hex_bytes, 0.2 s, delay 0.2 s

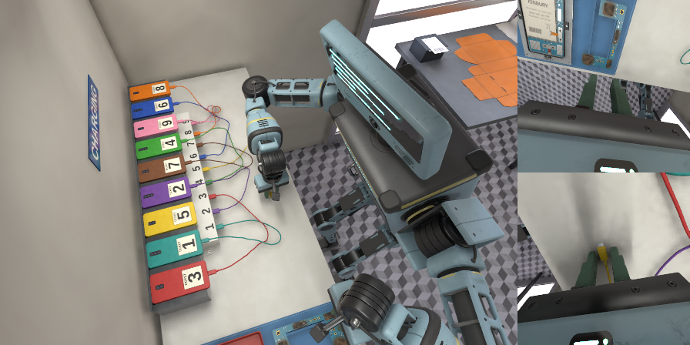R 44 995 528, 0 100 0, -94 0 -35, 23. L 183 765 83, -1 100 -2, -26 2 96, 23. Base. Camera 1857, 0 85 53, 100 0 0

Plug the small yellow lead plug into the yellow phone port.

7FC8027F67F28187FEFF9800800800800800800C9E800800800
